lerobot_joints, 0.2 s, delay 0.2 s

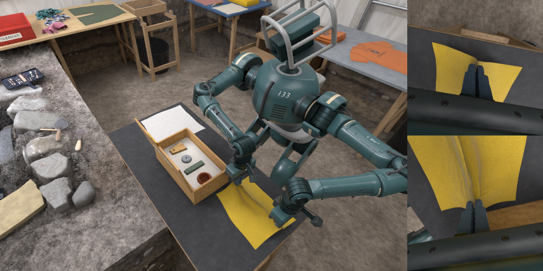R joints 95 -10 -95 73 96 -85 -5, 411 137 54, 0 0 -100, 100 -5 0, 3. L joints 117 70 -121 110 -84 80 -55, 416 348 55, 2 -1 -100, 100 -5 2, 3. Torso joints 263. Base. Camera 837 462 837, -43 -56 -71, -79 62 0
{"right_j1.pos": 95.0, "right_j2.pos": -9.5, "right_j3.pos": -95.3, "right_j4.pos": 73.4, "right_j5.pos": 96.4, "right_j6.pos": -85.4, "right_j7.pos": -4.9, "right_grip.pos": 3, "left_j1.pos": 117.0, "left_j2.pos": 70.0, "left_j3.pos": -121.1, "left_j4.pos": 110.4, "left_j5.pos": -84.0, "left_j6.pos": 80.5, "left_j7.pos": -55.1, "left_grip.pos": 2, "t1.pos": 263.1, "forward.pos": 0.0, "left.pos": 0.0, "turn_left.pos": 0.0}

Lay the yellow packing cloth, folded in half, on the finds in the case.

{"right_j1.pos": 99.2, "right_j2.pos": -9.5, "right_j3.pos": -92.9, "right_j4.pos": 72.8, "right_j5.pos": 99.9, "right_j6.pos": -88.2, "right_j7.pos": -5.4, "right_grip.pos": 0, "left_j1.pos": 120.7, "left_j2.pos": 70.0, "left_j3.pos": -118.8, "left_j4.pos": 109.9, "left_j5.pos": -80.9, "left_j6.pos": 85.8, "left_j7.pos": -55.6, "left_grip.pos": 4, "t1.pos": 266.2, "forward.pos": -0.1, "left.pos": 0.0, "turn_left.pos": 0.0}
